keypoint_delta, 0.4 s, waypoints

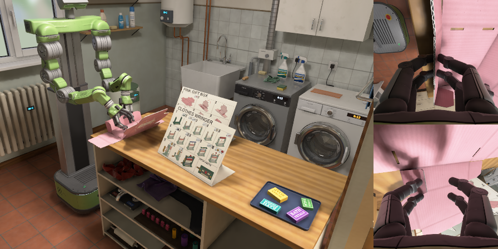R -340 805 1682, 68 72 -10, 45 -31 84, 52, tips 18 -34 147, 18 34 147, -18 34 147, -18 -35 147. L -387 837 1854, 1 98 -22, 74 -15 -65, 0, tips 19 8 143, 18 -5 142, -18 -6 142, -18 7 142. Base. Camera 1739, 2 43 90, 100 -4 0

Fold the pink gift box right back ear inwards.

R468491482500501498503498506t501499500i500499500m500501500r500502500 L500504500498501502498501502t500479488i500531477m500531479r500466476 B501500500
